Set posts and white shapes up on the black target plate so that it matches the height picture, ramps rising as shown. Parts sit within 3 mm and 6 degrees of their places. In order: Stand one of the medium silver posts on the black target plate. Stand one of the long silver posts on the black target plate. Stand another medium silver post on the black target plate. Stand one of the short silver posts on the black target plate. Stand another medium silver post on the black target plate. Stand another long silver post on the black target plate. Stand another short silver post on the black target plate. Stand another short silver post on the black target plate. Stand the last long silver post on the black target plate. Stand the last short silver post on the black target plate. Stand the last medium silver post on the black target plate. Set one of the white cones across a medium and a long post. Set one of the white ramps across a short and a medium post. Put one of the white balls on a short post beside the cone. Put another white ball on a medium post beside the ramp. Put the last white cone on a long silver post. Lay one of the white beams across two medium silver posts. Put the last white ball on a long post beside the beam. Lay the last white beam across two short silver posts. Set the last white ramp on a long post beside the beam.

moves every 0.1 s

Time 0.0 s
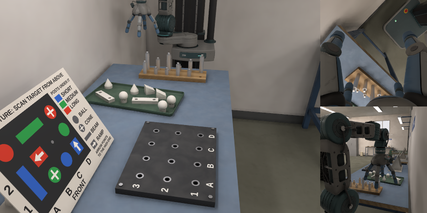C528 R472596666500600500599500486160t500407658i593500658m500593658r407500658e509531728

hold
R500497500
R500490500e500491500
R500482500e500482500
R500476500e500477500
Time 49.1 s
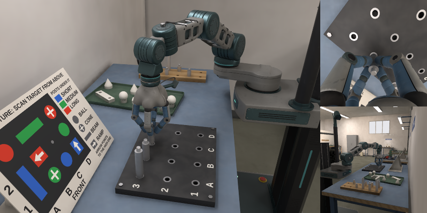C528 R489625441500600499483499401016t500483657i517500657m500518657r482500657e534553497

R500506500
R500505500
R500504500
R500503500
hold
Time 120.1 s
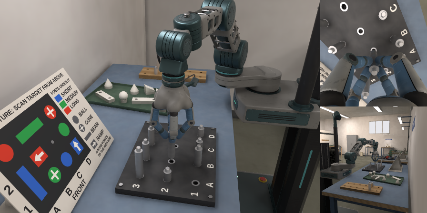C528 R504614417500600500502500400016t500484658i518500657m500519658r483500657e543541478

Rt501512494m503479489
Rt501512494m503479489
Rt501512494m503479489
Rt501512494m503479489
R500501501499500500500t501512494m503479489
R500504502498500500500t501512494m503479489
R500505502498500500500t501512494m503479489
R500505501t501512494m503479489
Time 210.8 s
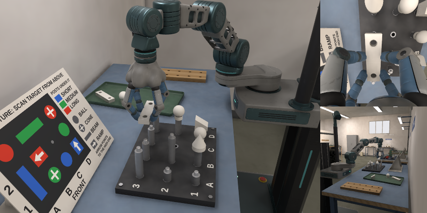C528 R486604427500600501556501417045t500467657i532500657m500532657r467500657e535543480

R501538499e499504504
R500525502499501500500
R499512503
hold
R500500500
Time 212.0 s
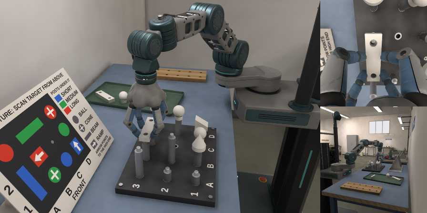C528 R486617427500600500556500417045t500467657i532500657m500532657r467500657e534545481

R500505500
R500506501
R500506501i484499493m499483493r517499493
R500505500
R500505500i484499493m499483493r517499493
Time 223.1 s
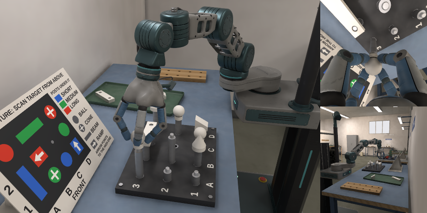C528 R481606401483597483500482402032t500474657i525500657m500525657r474500657e538546468

R500506500t500511496i482499492m499483492r519499492
R500506501
R500506501
R500505500499500501500i482499492m499483492r519499491
R500503500
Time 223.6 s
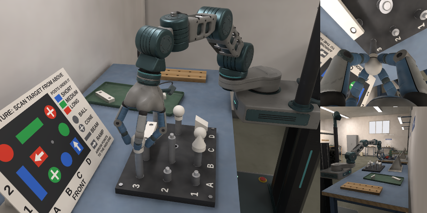C528 R481609401482597482500482402032t500474657i525500657m500525657r474500657e538546469

R500501500500500500500
hold
Rt500511495i482499492m499483492r519499491
Ri482499492m499483492r519499491
Ri482499492m499483492r519499491
Ri482499492m499483492r519499491
Ri482499492m499483492r519499491
Rt500506498i491499496m499491496r510499496
Rt500500501i499500500m500499500r499500500
Rt500498500i502500500m500502500r498500500
Rt500496500i504500500m500504500r496500500
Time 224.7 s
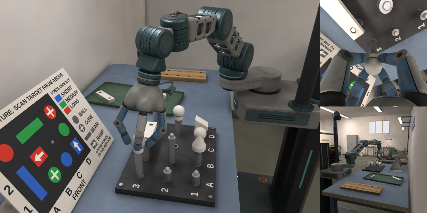C528 R481609401482597482500482402034t500473658i527500658m500526657r472500657e538546469

R500501500t500493500i508500500m500508500r493500500
Rt500492500i508500500m500508500
Rt500496500i506500500m500506500
Ri502500500m500502500
R500495501
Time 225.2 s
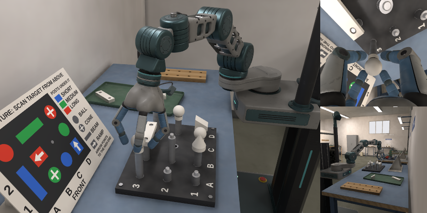C528 R481609401482597482500482402050t500466657i535500658m500534657r465500658e538546469

R499488503
R496483513
R490484528
R484490543t500495500i505500500m500505500r495500500
R481499554501500499500
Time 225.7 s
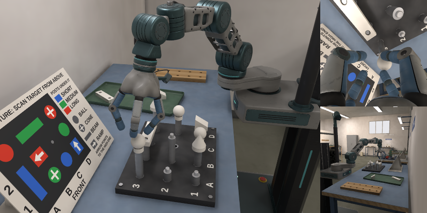C528 R478603412482597482500482402051t500465657i535500658m500535657r464500658e537541477

R479506559502501497500r496500500
R478509560503501497500t500498500
R478511560503501497500
R479512559503501497500e487500534
R478512560503501496500e486502532
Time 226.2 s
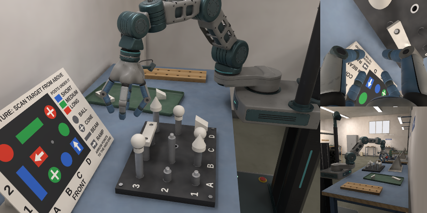C528 R468607440485598486498486401060t500461657i539500658m500539657r461500658e532537497

R478512560503501496500e487502529
R478511559503501497500e487502528
R479511559503501497500
R478512560503501497500
R478512559503501497500
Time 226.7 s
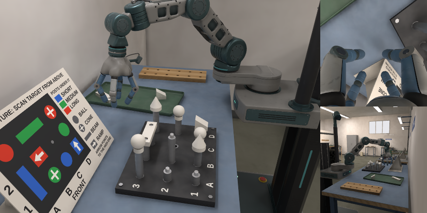C528 R456614475492599492496491400060t500460657i539500658m500539657r461500658e525539512

R479512558503501497500
R479512560503501497500
R478512560503501497500
R478512559503501497500
R478513558503501498500
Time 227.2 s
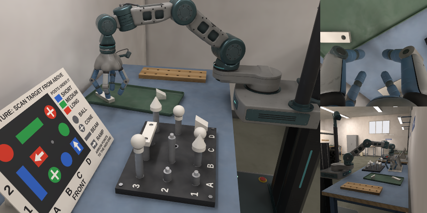C528 R445620507498600497494497400060t500460657i539500658m500539657r461500658e516546524

R479515558503501498500
R481520554
R483525545
R488525532
R494522517
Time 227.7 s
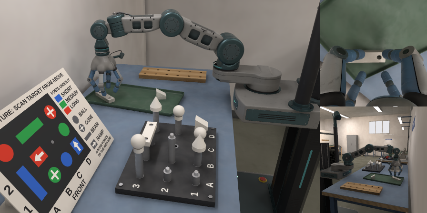C528 R436631532500600499493499400060t500460657i539500658m500539657r460500658e508560534

R497515506
R499507501501500500500
hold
hold
hold
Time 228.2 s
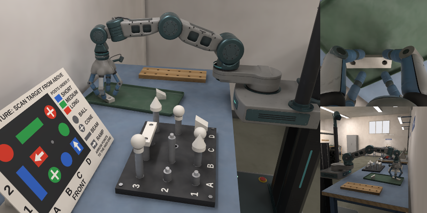C528 R436635534500600500493500400060t500460657i539500658m500539657r460500658e507562535

R500503499
R500506498501500501500
R500509498
R501509499
R500508500
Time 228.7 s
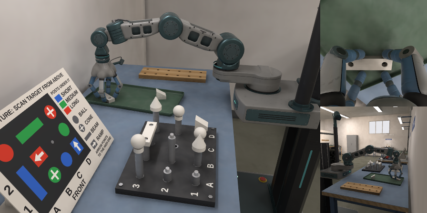C528 R436638533499600501493501400060t500460657i539500658m500539657r460500658e507562534

R500506500
hold
R500502500
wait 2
Rt500505500i495500500m500496500r505500500
hold
